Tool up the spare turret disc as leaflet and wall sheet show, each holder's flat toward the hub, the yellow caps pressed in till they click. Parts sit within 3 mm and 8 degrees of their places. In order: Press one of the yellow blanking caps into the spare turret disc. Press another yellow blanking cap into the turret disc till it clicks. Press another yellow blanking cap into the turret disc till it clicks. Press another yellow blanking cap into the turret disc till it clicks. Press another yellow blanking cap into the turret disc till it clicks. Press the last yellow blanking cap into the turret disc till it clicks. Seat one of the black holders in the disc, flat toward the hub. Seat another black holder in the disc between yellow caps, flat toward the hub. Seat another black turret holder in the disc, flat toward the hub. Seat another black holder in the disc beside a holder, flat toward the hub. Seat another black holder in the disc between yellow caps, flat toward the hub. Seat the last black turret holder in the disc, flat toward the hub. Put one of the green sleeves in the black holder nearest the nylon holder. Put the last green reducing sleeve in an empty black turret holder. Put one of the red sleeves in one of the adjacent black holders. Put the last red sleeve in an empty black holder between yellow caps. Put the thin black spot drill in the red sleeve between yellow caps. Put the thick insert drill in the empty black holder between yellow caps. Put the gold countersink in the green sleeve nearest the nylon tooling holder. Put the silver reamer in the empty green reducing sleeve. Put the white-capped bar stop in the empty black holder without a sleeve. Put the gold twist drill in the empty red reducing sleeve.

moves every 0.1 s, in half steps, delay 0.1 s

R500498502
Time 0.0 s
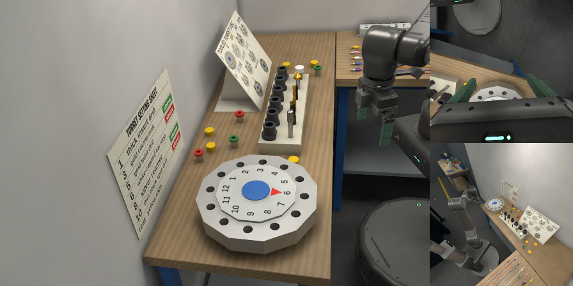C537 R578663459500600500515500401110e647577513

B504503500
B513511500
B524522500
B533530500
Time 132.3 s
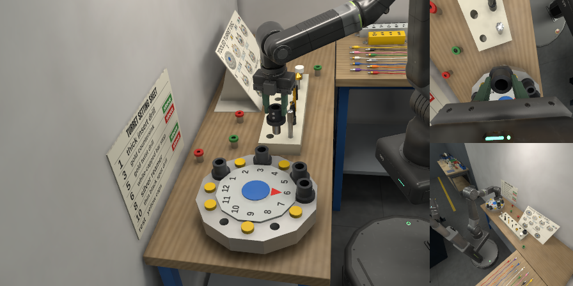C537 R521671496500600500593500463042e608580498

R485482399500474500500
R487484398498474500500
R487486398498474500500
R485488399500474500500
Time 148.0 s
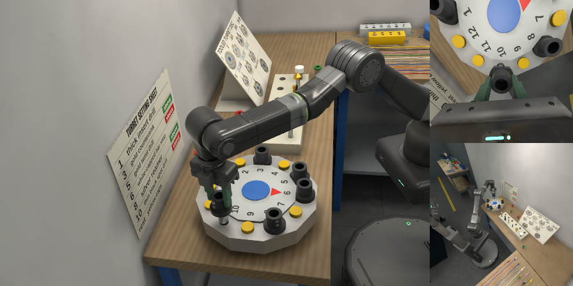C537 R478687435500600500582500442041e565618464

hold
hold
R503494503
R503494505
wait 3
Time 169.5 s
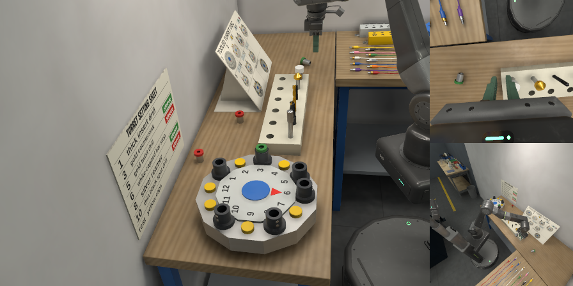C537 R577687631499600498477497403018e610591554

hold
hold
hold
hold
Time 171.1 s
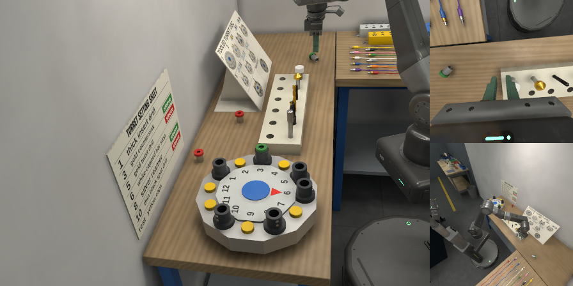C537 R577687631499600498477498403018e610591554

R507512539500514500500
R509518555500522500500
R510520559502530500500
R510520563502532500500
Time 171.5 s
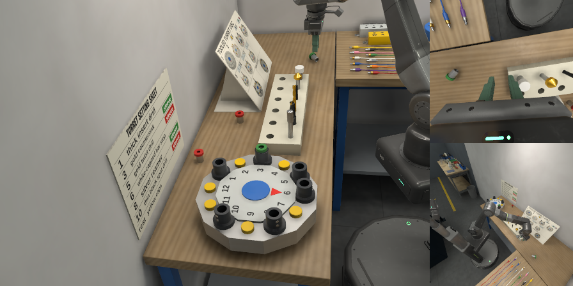C537 R579691643499600498461498408052e608597563

R509520564502532500500
R509520564502534498500
R510520563502534498500
R510520563502534500500
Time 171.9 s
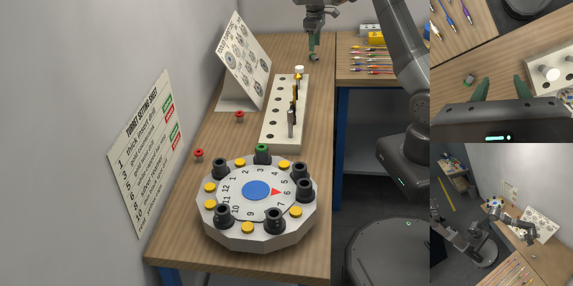C537 R580695656500600498441499419052e606606574

R510520561502534500500
R508522562502532500500
R508522562502532500500
R510524563502534502500
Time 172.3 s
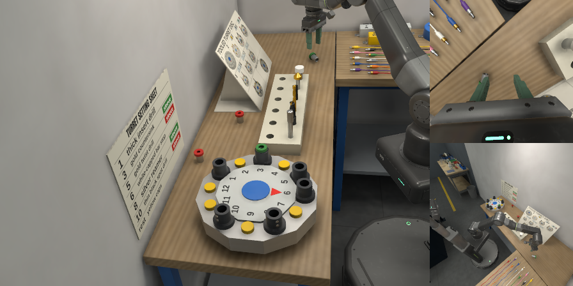C537 R582700670500600499423500436052e605618585

R510526561502534502500
R510530559502530500500
R509534555502526500500
R505538540500518500500
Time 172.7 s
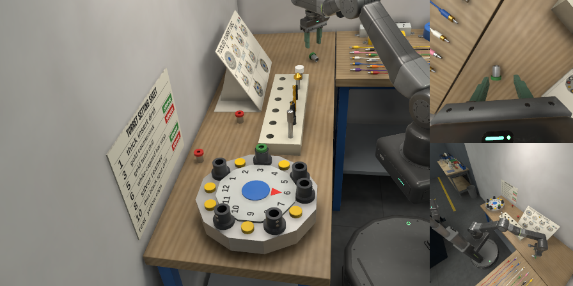C537 R585707685500600500409500459052e604635595

R503534524500508500500
R502518510
hold
hold
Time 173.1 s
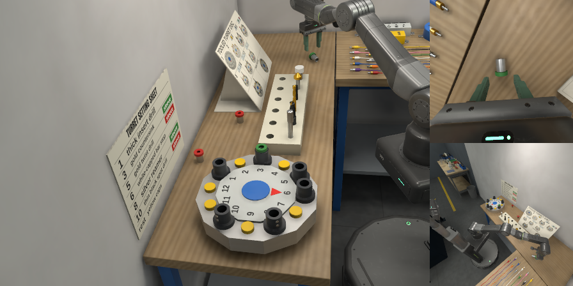C537 R585712689500600500407500463052e604642598

hold
R499524496500502502500
R499548496
R502552498502502500500
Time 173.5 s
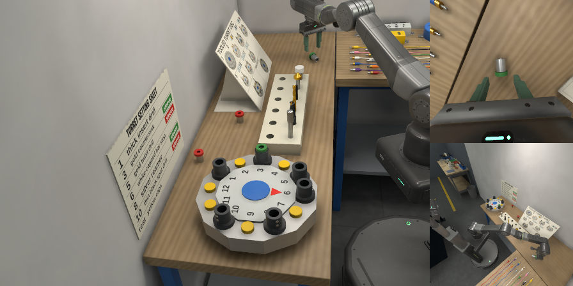C537 R585718689499600500407499463052e604643599

R502540498502502500466
R499522496
R500508498500500500500
hold
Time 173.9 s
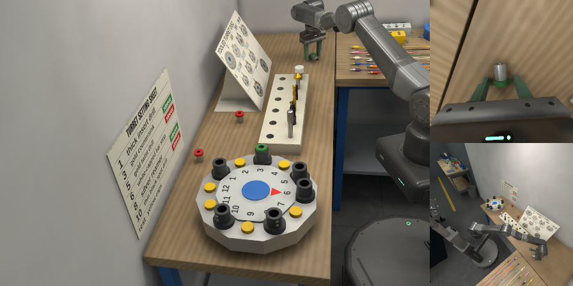C537 R585724689500600501407500464052e603644599

hold
hold
hold
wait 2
R502492498
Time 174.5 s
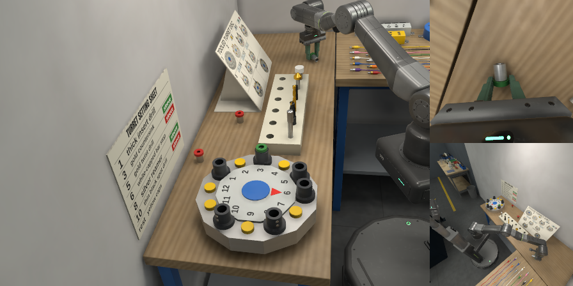C537 R585724689500600500407500464033e603644599

R501482496500498500500
R500472492500484500500
R497468488500470500500
R494472485500464500500
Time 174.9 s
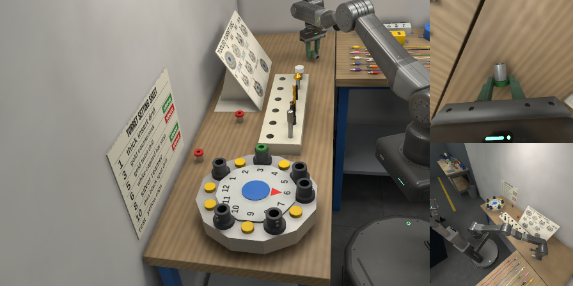C537 R585719688500600500412500453033e604641598

R496482482500464500500
R496488482500464500500
R496490482500464500500
R494490481500464500500
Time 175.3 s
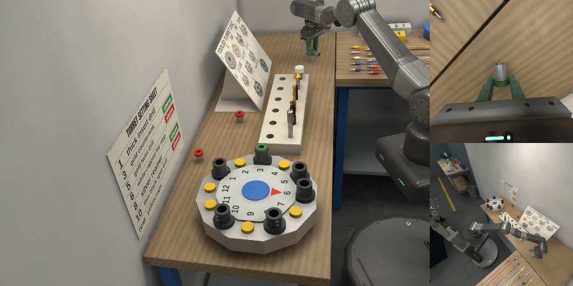C537 R583716684500600500428500431033e603636596

R494492481500464500500
R496494482500464500500
R496494482502464500500
R496494481500464500500
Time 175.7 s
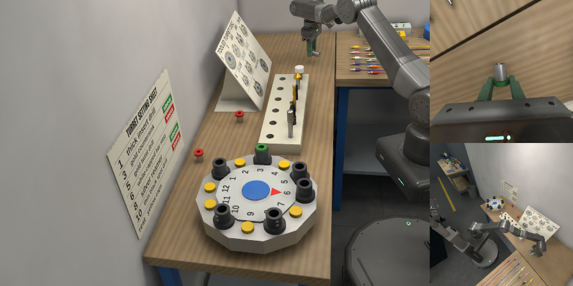C537 R582715680500600501453500412033e603631593

R496496481500464500500
R496498481500466500500
R495498479500466500500
R493502477500464500500
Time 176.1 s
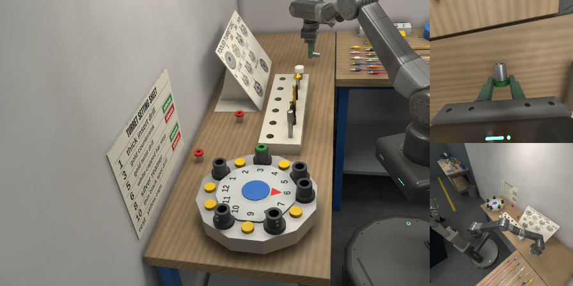C537 R581715677499600500475500403033e603628591

R492506473500464500500
R492520475500470500500
R494528481502478500500
R498518490502488500500
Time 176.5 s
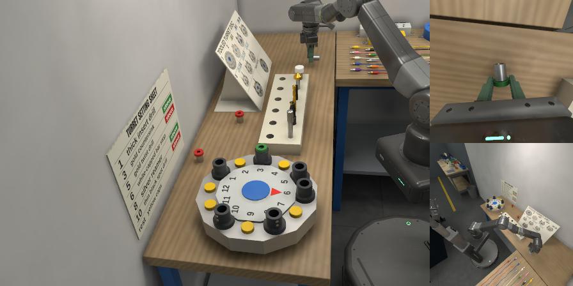C537 R579720672500600501499501400033e601625588

R501502496500496500500
hold
hold
R502508498
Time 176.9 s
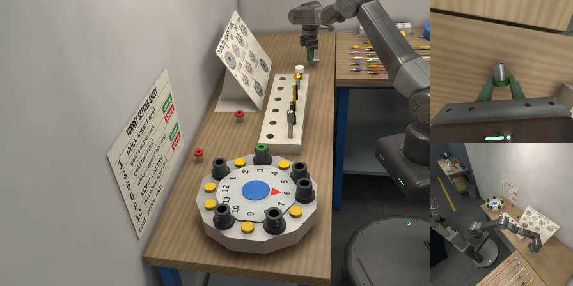C537 R579720672499600500500500400033e601625588

R503516497
R503516497
R502510498
hold
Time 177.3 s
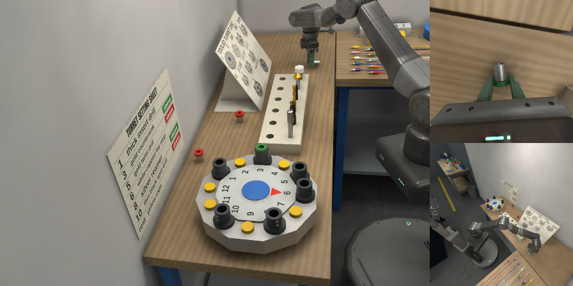C537 R579724672499600500500500400033e601627589

hold
R500500500500500500515
hold
hold
hold
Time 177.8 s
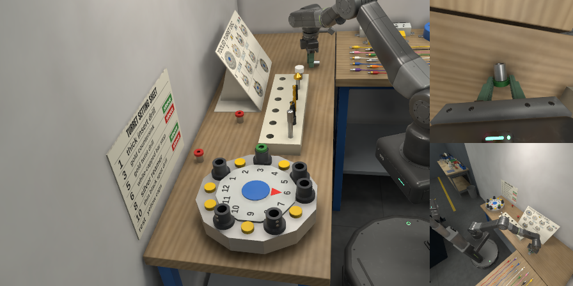C537 R579724672500600500500500400048e601627589

hold
R502496498
hold
hold
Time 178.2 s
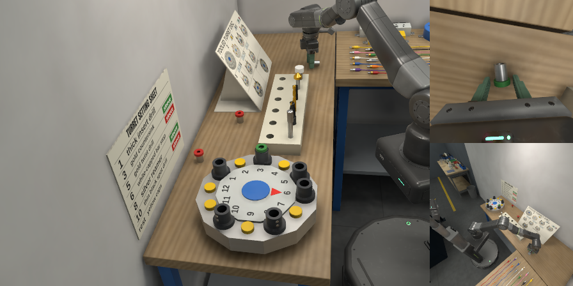C537 R579724672499600500500500400048e601627589

R500496498
R500486498
R502474498
R502464498
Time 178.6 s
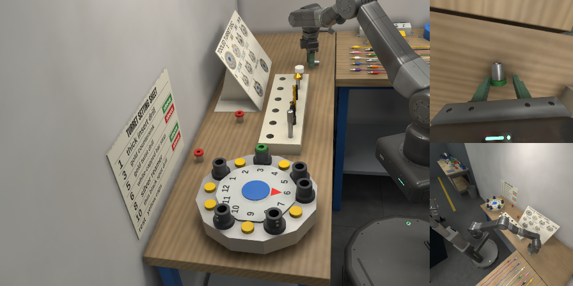C537 R579721672499600500500500400048e601626589

R502458498500500498500
R502466498501500485500
R502480498500500473504
R502488498499500467500
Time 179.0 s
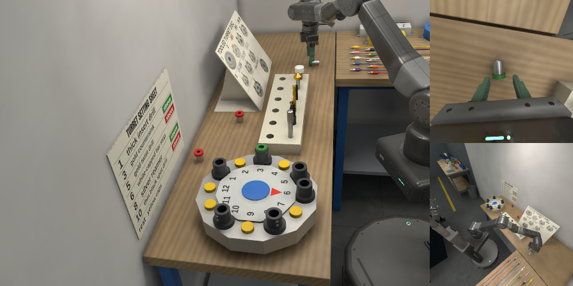C537 R580714672510600500500500400048e599625587

R504486499500500465500
R505486497500500465500
R503488497501500467500
R503488497501500467500
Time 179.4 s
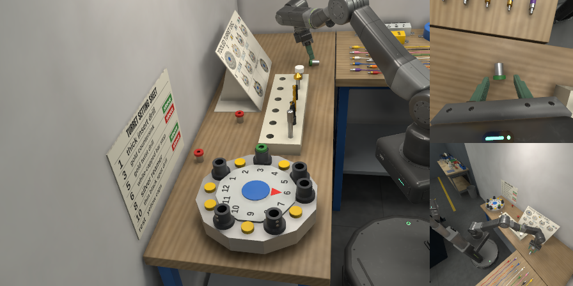C537 R580711672535594500500500400052e592633588

R504486499500500465500
R502488500501500467500
R500496498499500467500
R503506497499500467500
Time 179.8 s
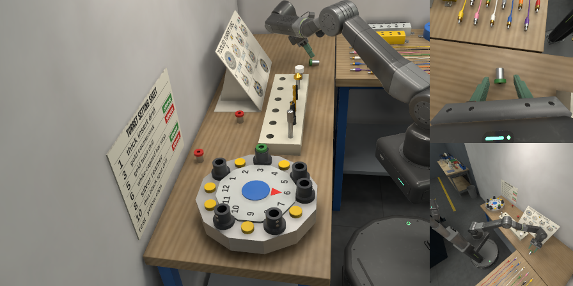C537 R581709672557582500500500400052e585645590

R503518497500500471500
R503512497500500482500
R503504497501500494500
hold
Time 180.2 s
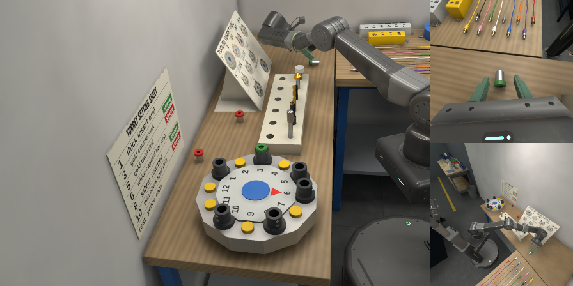C537 R581712672568573500500500400052e581654591

hold
hold
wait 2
R504498499
hold
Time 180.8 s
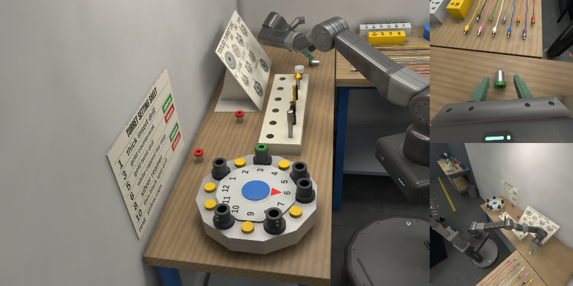C537 R581712672568573500500500400052e581654591

hold
hold
R503504503500502500500
R504512507500504500500
R505528505500504500500
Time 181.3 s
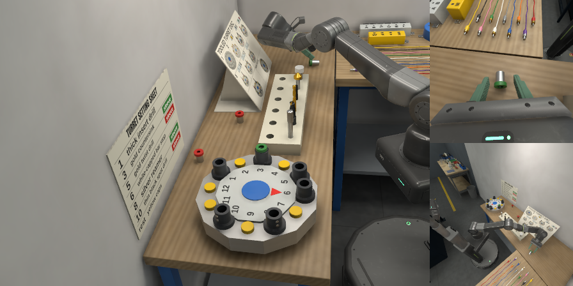C537 R581713673568573499498500400052e581658592

R504538499500504500500
R502540498
R502534498500500500466
R502518498
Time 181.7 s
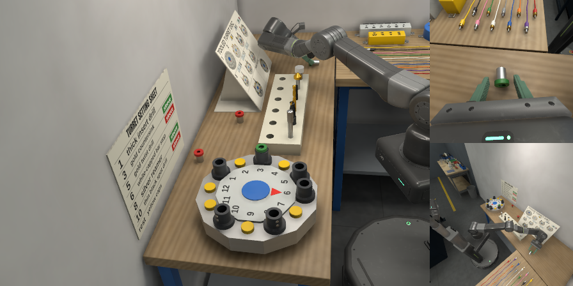C537 R581721673568573497496500400052e581664593

R501506496
hold
R503500497
hold
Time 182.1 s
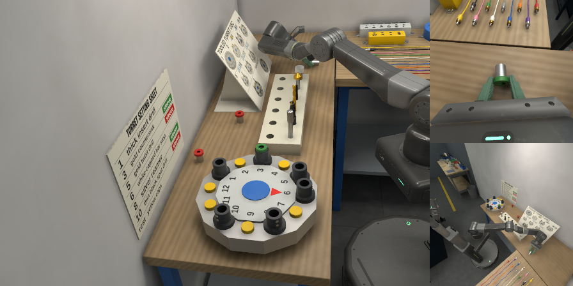C537 R581723673568573497497500400032e581664593

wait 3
R502492498
R502484498500500502500
R502478498502500516500
R500478498502500528500
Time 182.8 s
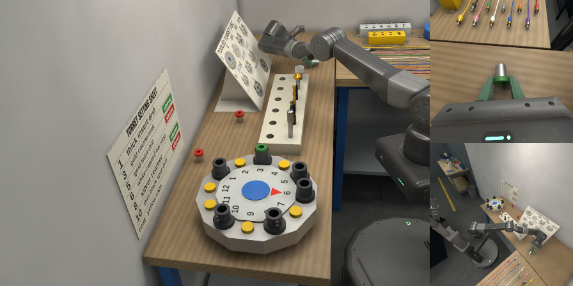C537 R581721673567574498497500400032e582659593

R499480496502500534500
R497486497502500534500
R500486498502500534500
R499488496502500536500
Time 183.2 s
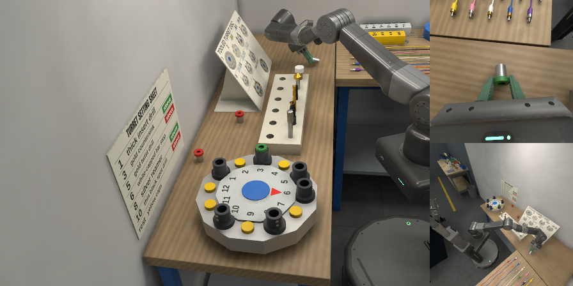C537 R581718673543590499497500400032e589642591

R497488497502500536500
R500488498500500535500
R500490498500500535500
R500490498502500534500
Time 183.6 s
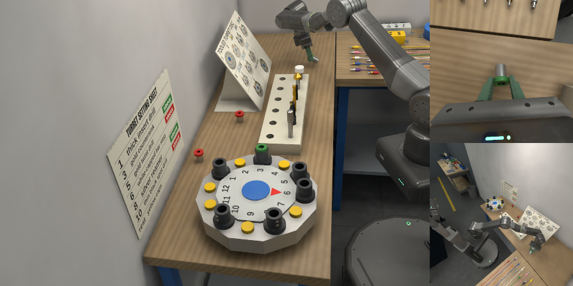C537 R580716673520598499497500400032e597630589

R497490497502500534500
R499490496502500534500
R499490496500500535500
R502490498500500535500
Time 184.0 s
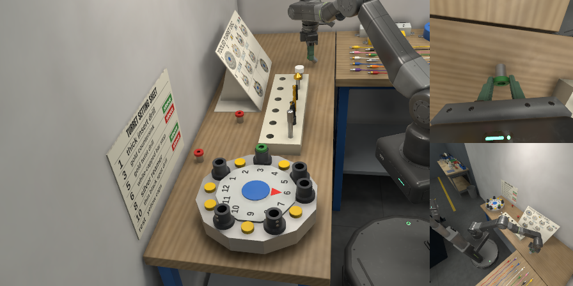C537 R580715673494600501497500400032e605622588

R502490498502500534500
R503488497502500534500
R505486495502500534500
R507486496502500534500
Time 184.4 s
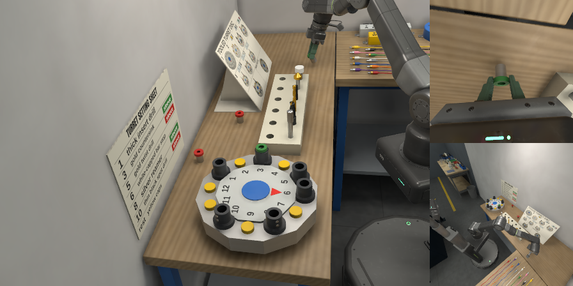C537 R580713672468595501497500400032e613617587

R509490496500500535500
R511494495500500535500
R509506496501500533500
R507516496502500526500
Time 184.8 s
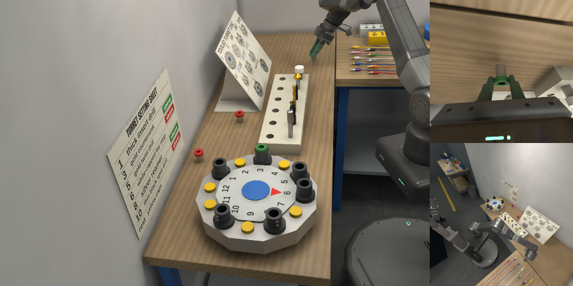C537 R582712672444583502496500400032e622617589

R503514497501500514500
hold
hold
R500500498500500500500
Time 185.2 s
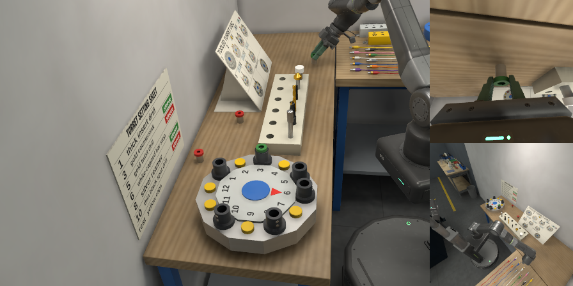C537 R582714672437578503496500400032e624618591

R500502498
R500510498500500502500
R497518497499500504500
R497518497
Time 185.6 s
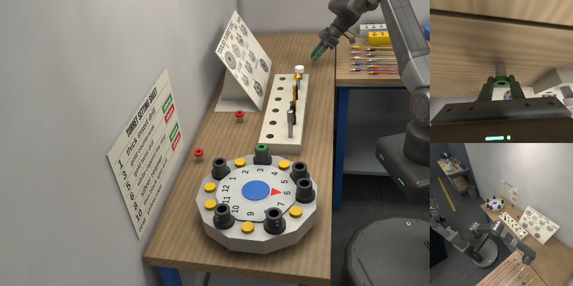C537 R582716672436577503496500400032e624619592

R498512498
R500504498
hold
hold
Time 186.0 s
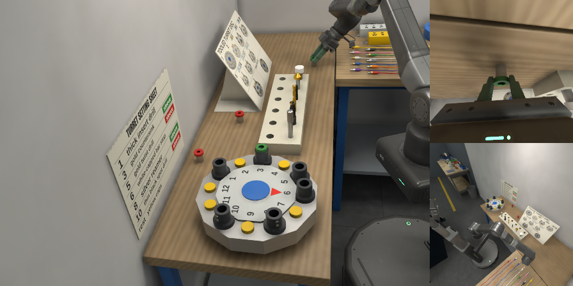C537 R582718672435576502496500400032e624620592

R500498498
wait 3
R500500498500500500516
R500502498
hold
R500502498
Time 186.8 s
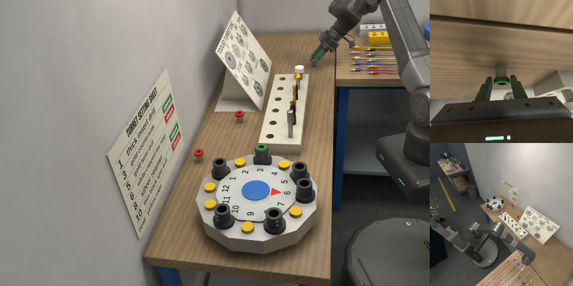C537 R582718672435576502496500400048e624620592

hold
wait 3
R500488498
R500470498
R500460498499500496500
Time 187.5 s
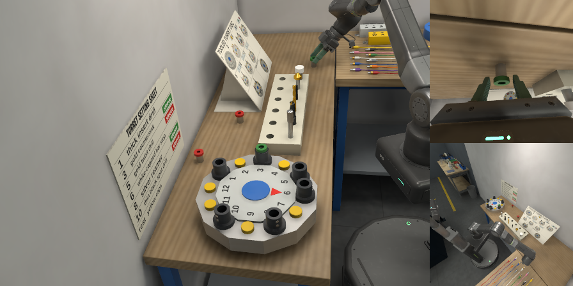C537 R582714672436576502496499400048e624619591

R500468498496502482500
R500482498496506472504
R499488496495508468500
R503490497495508468500
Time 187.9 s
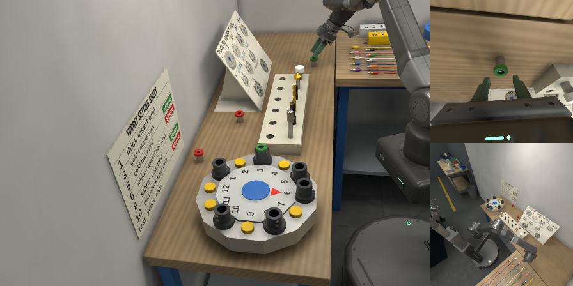C537 R582711672450586501492497400048e619616588

R503492497495508468500
R502492498497508468500
R503490497497508468500
R504486499497508468500
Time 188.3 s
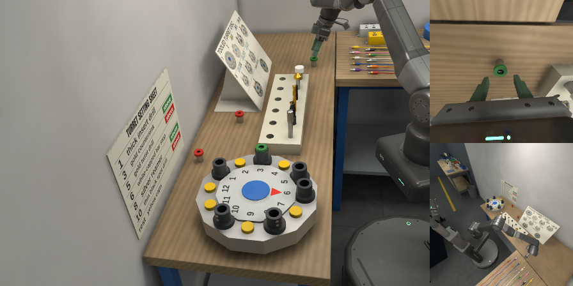C537 R583709671472596501485496401052e613616586

R502484500497510468500
R500492498499510469500
R499508496500508471500
R502518498499506478500
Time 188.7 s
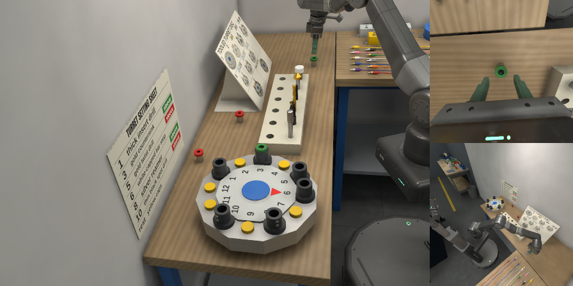C537 R583708671495600500478499403052e606618586

R500514498499502488500
hold
hold
R502498498
